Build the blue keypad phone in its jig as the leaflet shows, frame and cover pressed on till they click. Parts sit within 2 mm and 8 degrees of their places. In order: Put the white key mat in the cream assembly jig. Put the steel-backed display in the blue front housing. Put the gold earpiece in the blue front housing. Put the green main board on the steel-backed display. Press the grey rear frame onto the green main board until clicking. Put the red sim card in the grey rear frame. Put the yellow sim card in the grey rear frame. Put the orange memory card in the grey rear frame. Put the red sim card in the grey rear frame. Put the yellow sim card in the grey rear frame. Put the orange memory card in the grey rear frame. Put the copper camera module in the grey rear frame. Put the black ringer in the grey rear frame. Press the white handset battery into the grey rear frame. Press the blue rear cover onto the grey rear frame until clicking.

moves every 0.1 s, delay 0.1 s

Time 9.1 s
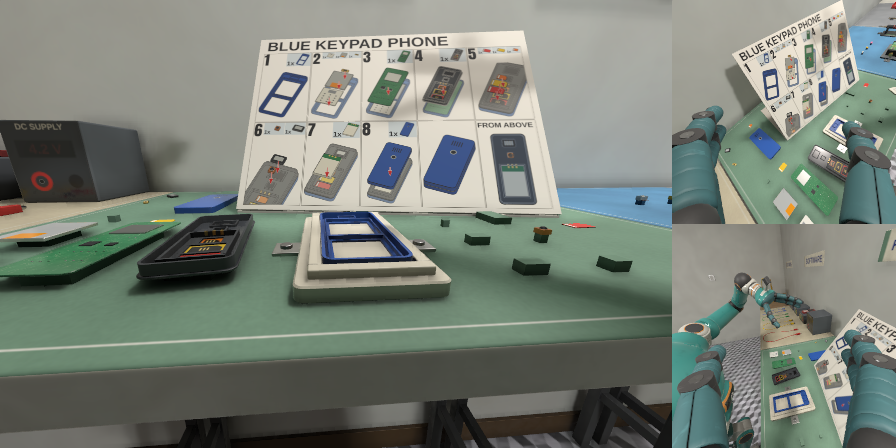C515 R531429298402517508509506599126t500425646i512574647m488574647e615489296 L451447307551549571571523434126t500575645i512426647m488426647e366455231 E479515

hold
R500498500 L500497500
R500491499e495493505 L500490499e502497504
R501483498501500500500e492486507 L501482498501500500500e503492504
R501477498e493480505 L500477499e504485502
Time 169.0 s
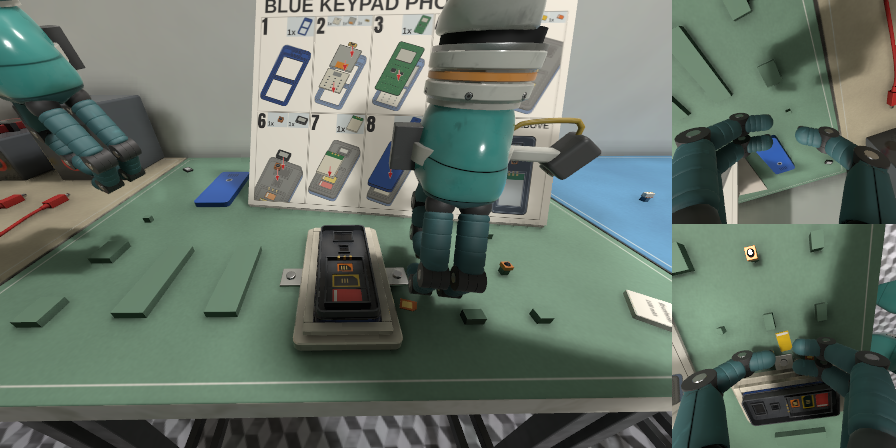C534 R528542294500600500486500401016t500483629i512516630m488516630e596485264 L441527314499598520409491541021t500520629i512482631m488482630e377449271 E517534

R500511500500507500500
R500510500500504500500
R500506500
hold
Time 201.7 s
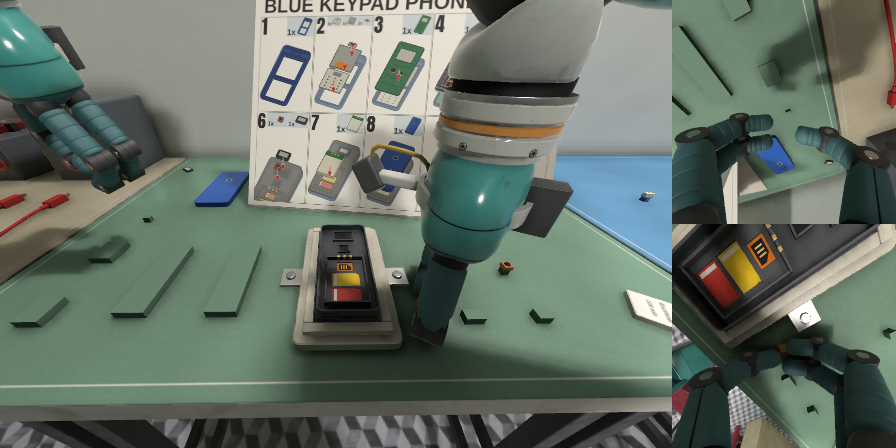C534 R528547286500600500548500588003t500488629i512510630m488505630e598476265 L441527314499598520409491541021t500520629i512482631m488482630e377450272 E517534

Rm500500499
Rt500503499
Rm500499500
hold
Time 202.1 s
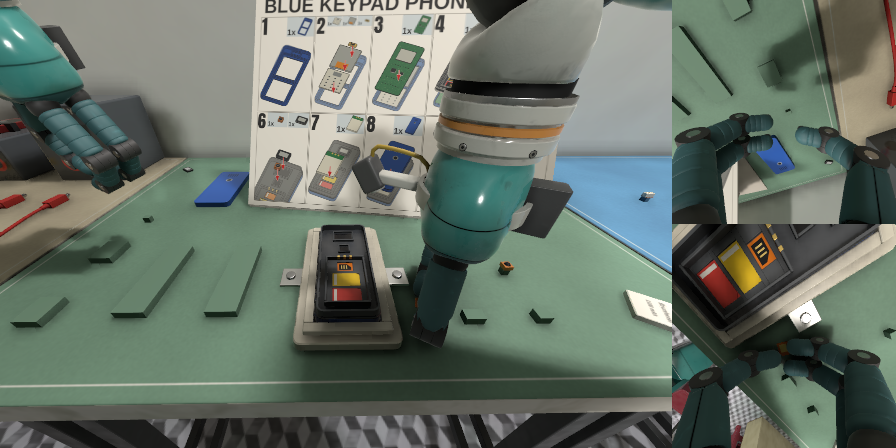C534 R528547286500600500548500588003t500488629i512511630m488506629e598476265 L441527314499598520409491541021t500520629i512482631m488482630e377449272 E517534

R500501500
R500500500
R500497500
R500494500
R500490500i500495498
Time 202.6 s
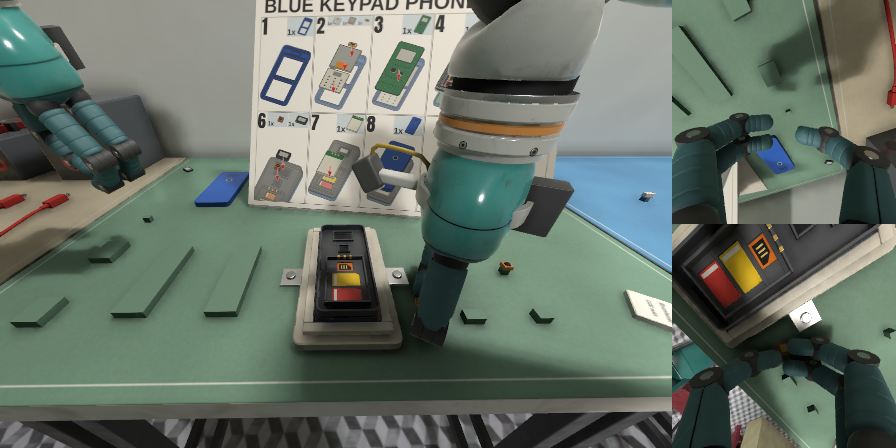C534 R528546285500600500548500588002t500489629i512511631m488506629e598476265 L441527314499598520409491541021t500520629i512482631m488482630e377449272 E517534

R500486499
R500483500
R500483500
R500487500
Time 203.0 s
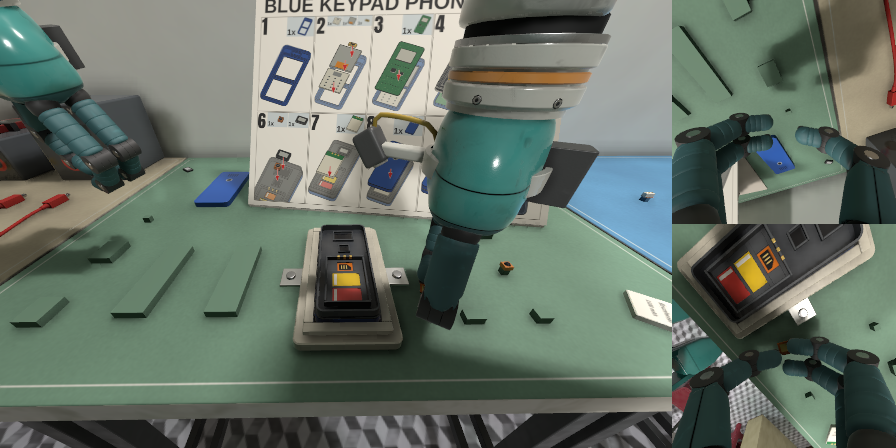C534 R528541285500600500548500588002t500489629i512511631m488506629e599472265 L441527314499598520409491541021t500520629i512482631m488482630e377449271 E517534

R500494500
hold
hold
Ri500495497m500498500
Rm500504502
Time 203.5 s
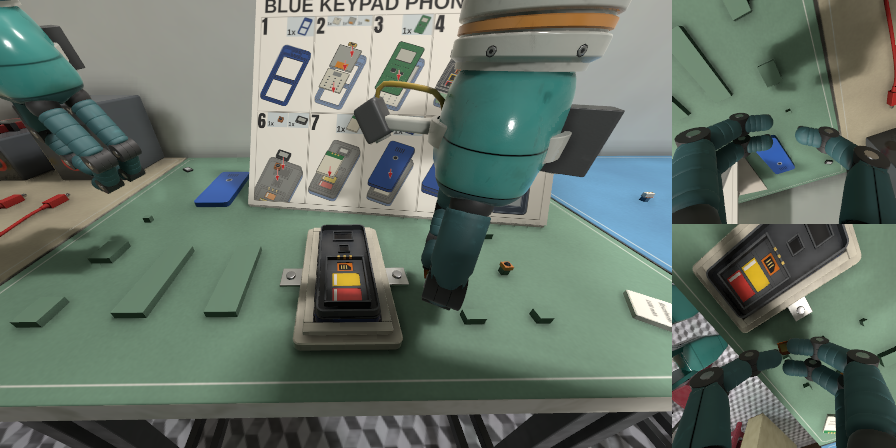C534 R528537285500600500548500588002t500489629i512511631m488506629e599470265 L441527314499598520409491541021t500520629i512482631m488482630e377449271 E517534

Rm500504502
hold
Rt500503498m500504502
Rm500504502
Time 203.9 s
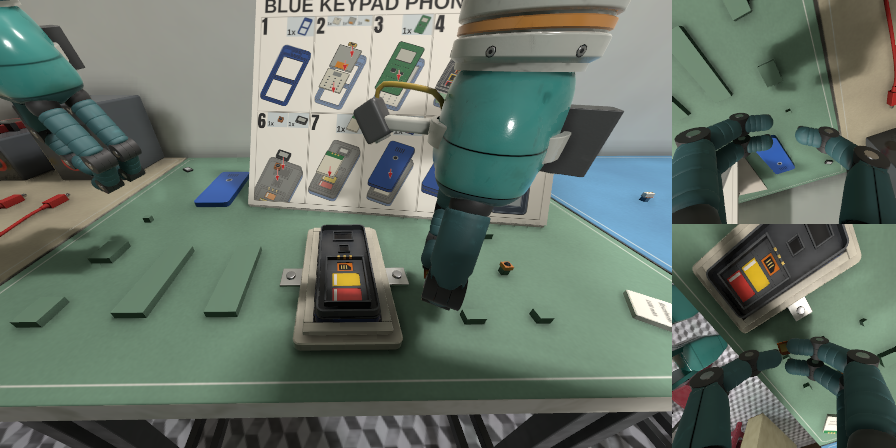C534 R528537285500600500548500588004t500489630i512511631m488509631e599470265 L441527314499598520409491541021t500520629i512482631m488482630e377449271 E517534

Rm500504502
Rm500504502
Rm500504502
Rm500504502
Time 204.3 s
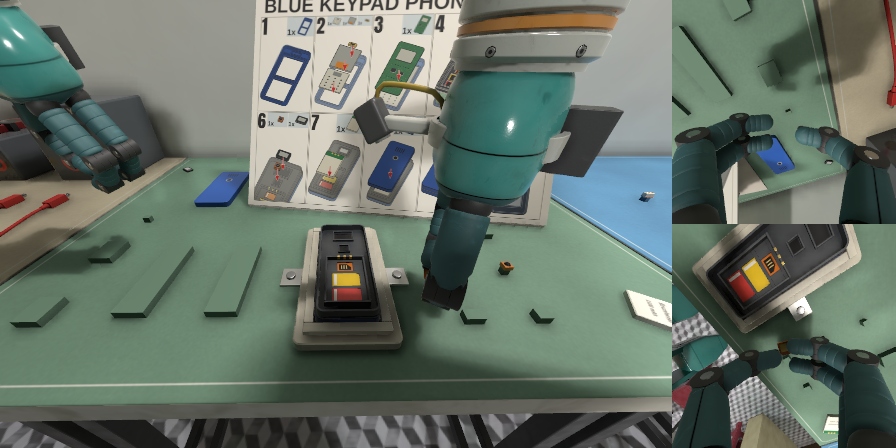C534 R528537285500600500548500588006t500489629i512511631m488513633e599470265 L441527314499598520409491541021t500520629i512482631m488482630e377449271 E517534

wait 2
Rm500498501
Rm500504501
Rm500504501
Rm500504501
